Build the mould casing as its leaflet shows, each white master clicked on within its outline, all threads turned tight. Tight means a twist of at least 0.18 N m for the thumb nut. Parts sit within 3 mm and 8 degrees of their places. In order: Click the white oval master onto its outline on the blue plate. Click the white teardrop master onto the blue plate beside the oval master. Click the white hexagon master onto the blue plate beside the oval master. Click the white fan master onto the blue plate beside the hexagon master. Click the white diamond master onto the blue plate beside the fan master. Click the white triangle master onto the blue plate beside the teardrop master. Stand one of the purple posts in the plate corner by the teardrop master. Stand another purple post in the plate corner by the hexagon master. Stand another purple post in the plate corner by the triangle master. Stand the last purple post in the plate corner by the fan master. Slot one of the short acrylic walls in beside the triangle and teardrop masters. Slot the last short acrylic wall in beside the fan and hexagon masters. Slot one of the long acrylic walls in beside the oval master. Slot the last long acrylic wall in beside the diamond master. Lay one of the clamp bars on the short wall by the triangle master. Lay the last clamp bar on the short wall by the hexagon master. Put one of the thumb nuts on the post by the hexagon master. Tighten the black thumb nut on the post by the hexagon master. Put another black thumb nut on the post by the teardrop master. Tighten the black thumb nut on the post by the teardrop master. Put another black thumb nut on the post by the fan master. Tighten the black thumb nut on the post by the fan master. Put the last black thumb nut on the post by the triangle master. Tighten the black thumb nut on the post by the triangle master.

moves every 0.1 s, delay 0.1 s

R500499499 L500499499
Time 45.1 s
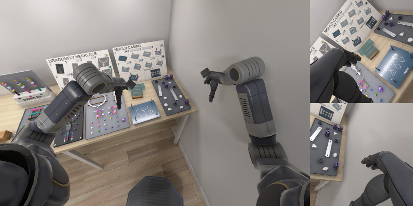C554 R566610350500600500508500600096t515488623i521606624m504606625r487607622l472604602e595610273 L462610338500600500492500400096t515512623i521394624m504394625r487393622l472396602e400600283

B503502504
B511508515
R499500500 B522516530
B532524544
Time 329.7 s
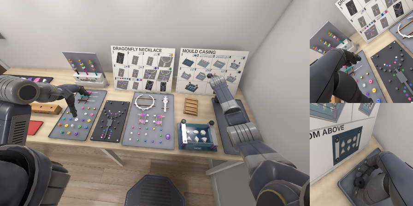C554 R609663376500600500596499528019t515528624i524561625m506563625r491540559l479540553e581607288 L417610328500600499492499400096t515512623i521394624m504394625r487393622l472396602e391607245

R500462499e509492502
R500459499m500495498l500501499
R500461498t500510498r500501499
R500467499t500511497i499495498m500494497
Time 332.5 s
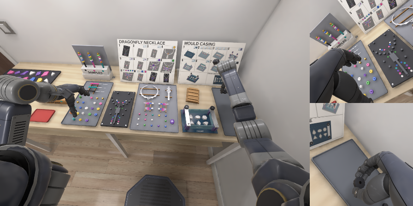C554 R608639376500600500596499528020t515528624i523561625m506563625r490543556l478542551e585602289 L417610328500600499492499400096t515512623i521394624m504394625r487393622l472396602e391607245

R497491491500485500500
R495495488500477500500
R495499486500471500500
R494501485500468500500
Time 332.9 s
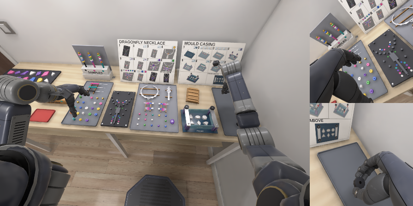C554 R607636372501600500587499549020t514528624i523561625m506563625r490543556l478542551e589607283 L417610328500600499492499400096t515512623i521394624m504394625r487393622l472396602e391607245

R493501484500468500500
R493501484500468500500t500511497i500495498m500495498e510511473
R494501484500467500500t500509498i500496499m500496499e511508476
R494501484500467500500t500510498m500495499e509506479
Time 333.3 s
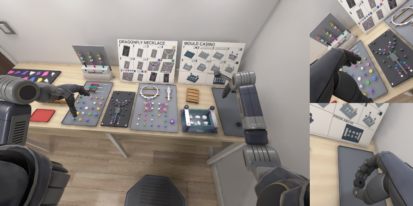C554 R604637367501600500559499581020t514528624i523561625m506563625r490543556l478542551e593615270 L417610328500600499492499400096t515512623i521394624m504394625r487393622l472396602e391607245

R493501484500467501500t501511497i499495498m500494498
R493501484500467501500t502512497i499494498
R494501485500467500500t502513497m500493497
R494501485500468500500
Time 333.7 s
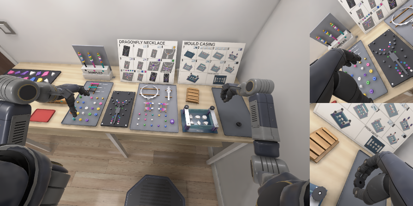C554 R601637359500600501506499600019t514528624i524561625m507563625r490543556l478542551e596617262 L417610328500600499492499400096t515512623i521394624m504394625r487393622l472396602e391607246

R494501485500468500500
R494501484500468500500m499493497
R493501484500468500500
R493501484499468500500
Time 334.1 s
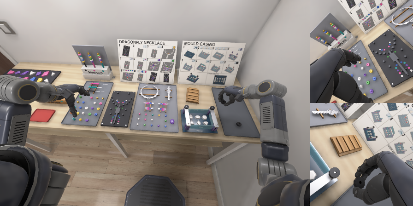C554 R598638353500600501458499591019t514528624i524561625m507563625r490543556l478542551e599615260 L417610328500600499492499400096t515512623i521394624m504394625r487393622l472396602e391607246

R494501485499467500500
R493501485500467500500e510486509
R493501485500468500500
R493502484500468500500
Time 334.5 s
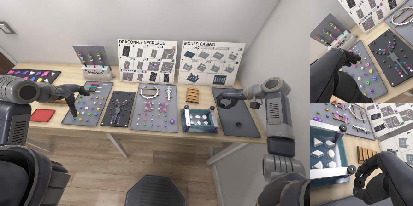C554 R595639347500600501420500560019t514528624i524561625m506563625r490543556l478542551e603611262 L417610328500600499492499400096t515512623i521394624m504394625r487393622l472396602e391607245

R493501484500468500500t501511498i499495499m500494498
R493501485499468500500t501509498i499496499m500495498
R493501485499468500500t501510498i499495499
R493501484500467500500t501509497i499496498e503487513
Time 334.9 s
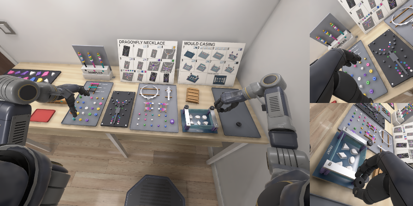C554 R592640340500600500401500514019t514528625i524561625m506563625r490543556l478542551e605606268 L417610328500600499492500400096t515512623i521394624m504394625r487393622l472396602e391607245

R492501484500466500500e507482511
R493501484500467499500t502510497e511477510
R493501484500468499500t502511498i499495499e512475509
R493501485499468500500t502513497m500494498e510473510
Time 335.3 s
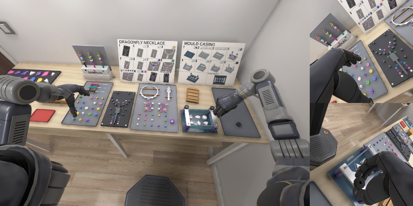C554 R589640334500600500405501470019t515528624i524561625m506562625r490543556l478542551e608598272 L417610328500600499492499400096t515512623i521394624m504394625r487393622l472396602e391607245

R493501485499468500500t501513497i499494499e508473510
R493501485500469500500e507473510
R493502485500471500500m500493497e505475510
R495504487499475500500e502478510
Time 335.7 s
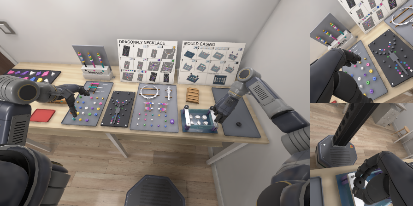C554 R586641327501600501435501424019t515528624i524561625m506563625r490543556l478542551e612587276 L417610328500600499492499400096t515512623i521394624m504394625r487393622l472396602e391607245

R497504491499483500500e500483509
R499501496500492500500t500510497m499494498e500491504
Rt500509498i499495498m499495498
Ri499496498
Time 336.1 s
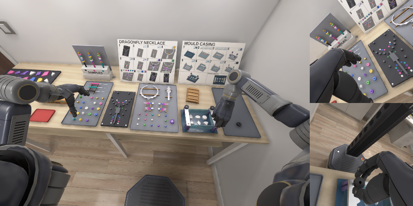C554 R584642323502600500457501410019t515528624i524561625m506562625r490543556l478542551e613579278 L417610328500600499492499400096t515512623i521394624m504394625r487393622l472396602e391607245

hold
R500501498500501501500i499496499m500496498
R501503497e500499501
R501505497500500501500e500497502
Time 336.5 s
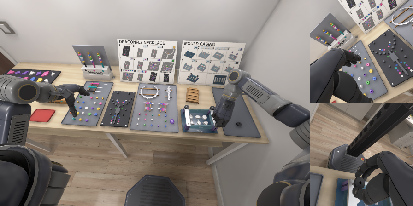C554 R584643323501600500457501410019t515528624i524561625m506562625r490543556l478542551e613580278 L417610328500600499492499400096t515512623i521394624m504394625r487393622l472396602e391607245

R501505498500500501500e500496502
R501504499e499497503
Re499498502
hold
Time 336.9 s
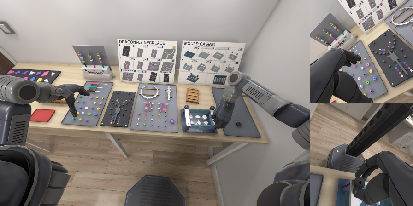C554 R585645323500600500457500410019t515528624i524561625m506563625r490543556l478542551e613578278 L417610328500600499492499400096t515512623i521394624m504394625r487393622l472396602e391607245

hold
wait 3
R499499498
hold
hold
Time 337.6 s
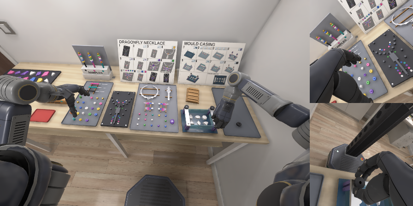C554 R585645323500600500457500410019t515528624i524561625m506563625r490543556l478542551e613578278 L417610328500600499492499400096t515512623i521394624m504394625r487393622l472396602e391607245

R500502499
R500504499
R500504499
R500502499500504500500
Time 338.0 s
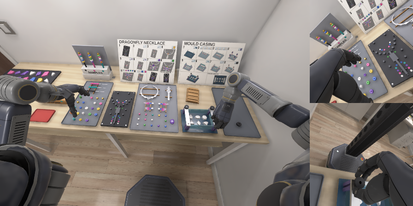C554 R585646323500600500457500410019t515528624i524561625m506563625r490543556l478542551e613579278 L417610328500600499492499400096t515512623i521394624m504394625r487393622l472396602e391607245

R499501499500523500500
R499500498500543500500e514511473
R500500498500551500500
R500500498500553500500t501511497i499495498e516514456
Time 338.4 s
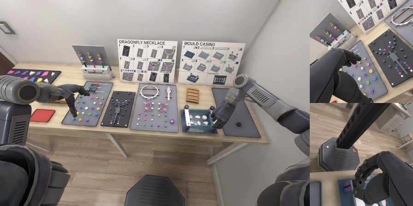C554 R584647323500600500429500430019t514528624i524561625m506562624r490543556l478542551e617582272 L417610328500600499492499400096t515512623i521394624m504394625r487393622l472396602e391607245

R500499499500553500500t502512497i499494498m500494498
R500499499500553500500t503513497e510514448
R500500499501553500500
R500500499501553500500t504512497i498494498e503509449
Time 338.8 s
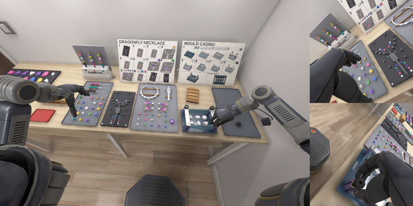C554 R584647323500600499400500492019t513528624i524560625m506563625r490543556l478542551e622588251 L417610328500600499492500400096t515512623i521394624m504394625r487393622l472396602e391607246

R500499499500551500500
R500500499500548500500
R500500498500545500500e492512469
R500500498500543500500e487520476
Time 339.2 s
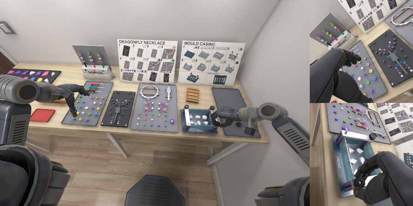C554 R584647323500600499430501572019t513529624i523561625m506563625r490543556l478542551e623590232 L417610328500600499492499400096t515512623i521394624m504394625r487393622l472396602e391607246

R499500498500543499500
R499500498500544499500
R500500499500546499500
R500499499499549499500
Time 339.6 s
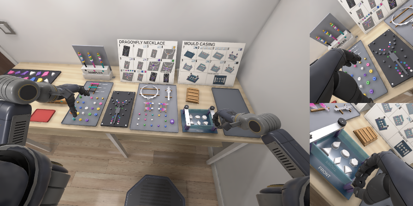C554 R584647323499600500489500599018t513529624i523561625m506563625r490543556l478542551e616601224 L417610328500600499492499400096t515512623i521394624m504394625r487393622l472396602e391607246

R500499499499552499500t505511497m500492497
R500500499499554499500
R500500498499551499500t504509498i499494498m500494498
R499499497499533498500t501504499i500498499m500498499
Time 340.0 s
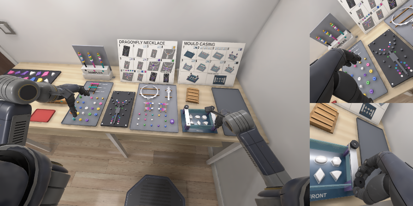C554 R584647324498600500562501579019t514529624i523561625m506563625r490543556l478542551e602618234 L417610328500600499492499400096t515512623i521394624m504394625r487393622l472396602e391607246

R499500498499513498500t499500500i500501500m500501500
Rt499498500i500502500m500502500
Rt499497500i500503500m500503500
Rt500496500i500503500m500503500
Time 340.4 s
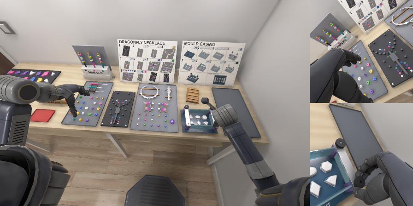C554 R584647323500600500583500556021t514528624i524563625m506565625r490543556l478542551e596622242 L417610328500600499492499400096t515512623i521394624m504394625r487393622l472396602e391607245

Rt500498500
hold
Ri500502500r500499502l500499502
R501499499500496500500t501500500r500498506l501497503e505497497
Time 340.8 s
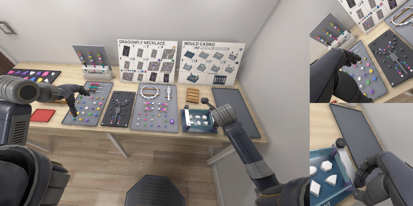C554 R584647323500600500582500557028t513525624i524566625m506568625r490543556l478542551e596622242 L417610328500600499492499400096t515512623i521394624m504394625r487393622l472396602e391607246

R501499499500489500500r500499505l500498505e509495491
R500499499500477500500r500499503l500499503
R500499500501462501500t501500500r500500502l500500502e522483469
R500499499501452501500r500500502l501500502
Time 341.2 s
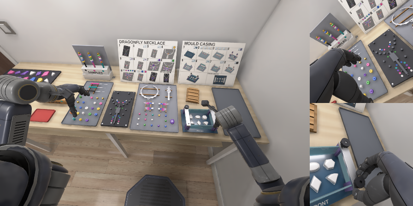C554 R584647324500600499570500571028t514525624i524568625m506568625r490541561l478539556e600620238 L417610328500600499492499400096t515512623i521394624m504394625r487393622l472396602e391607246

R500499497500449500500r500500502
R500499498500450500500r500500502
R500499499501453501500r500500502l500500502
R501499499501455501500
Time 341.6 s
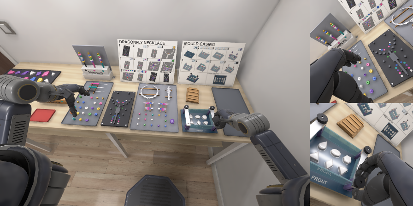C554 R584647323501600499503501600028t515525624i524568625m506568625r490541564l479539557e613606226 L417610328500600500492500400096t515512623i521394624m504394625r487393622l472396602e391607246

R502499499501457501500r500500502l500500502
R501499500501458501500r500499501
R500498500501455501500r500499501
R500499499500452501500
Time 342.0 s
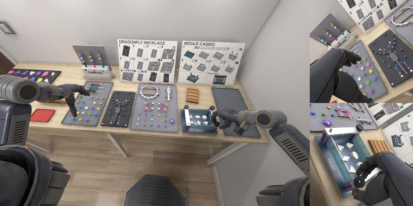C554 R584647323501600499441501581028t515525624i524568625m506568625r490541566l479539560e622592229 L417610328500600499492499400096t515512623i521394624m504394625r487393622l472396602e391607246

R500499499500451501500
R500499500501450500500e499492549
R500500500501449500500
R500500499500448500500e493485553
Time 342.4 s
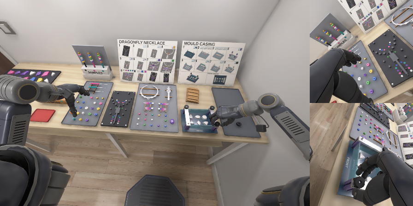C554 R584647323500600500402500520028t515525624i524568625m506568625r490540566l479539560e623589246 L417610328500600499492499400096t515512623i521394624m504394625r487393622l472396602e391607246

R500499499500448500500
R500499499500449500500e485485549
R500500499500449499500
R500500499501449499500e482486540
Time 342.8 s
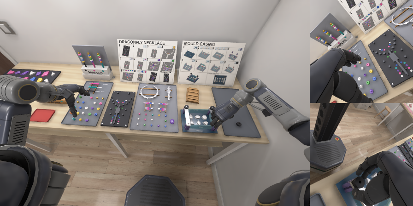C554 R584647323499600500417499445028t515525624i524568625m506568625r490540566l479539560e618583268 L417610328500600499492499400096t515512623i521394624m504394625r487393622l472396602e391607245

R500500499500463500500
R500499499500484500500
R501500499
Ri500499500m500499500
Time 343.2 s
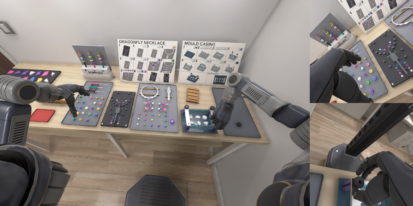C554 R585646323499600500456499410028t515525624i524568625m506568625r490540566l479539560e613579278 L417610328500600499492499400096t515512623i521394624m504394625r487393622l472396602e391607245

Rt500505500i500495500m500495500
hold
Ri500495500m500495500
Rt500501500i499500500m500499500
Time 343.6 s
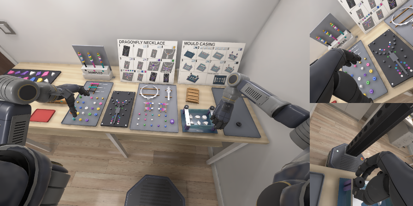C554 R585647323499600500456500410022t515528624i524564625m506565625r490540566l479539560e613579278 L417610328500600499492500400096t515512623i521394624m504394625r487393622l472396602e391607245

Rt500505498i499498499m500497498r500500499l500500499
Rt501510497i499496498m500495497r500500497l501500497
Rt501513496i500495498m500494497
Rt501512497m500495498r500500497
R500499499500514500500r500500497l501500497
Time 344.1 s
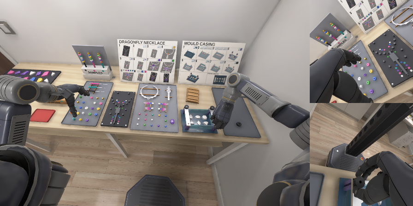C554 R585647323499600500456500410019t515529624i523563625m506564625r490540564l479539557e613579278 L417610328500600499492499400096t515512623i521394624m504394625r487393622l472396602e391607245

R500499498500536500500i499495499e512507479
R499499498500549500500m500494498r500500497
R499499498500552500500r500500497l500500498
R499499498500553500500e514516453
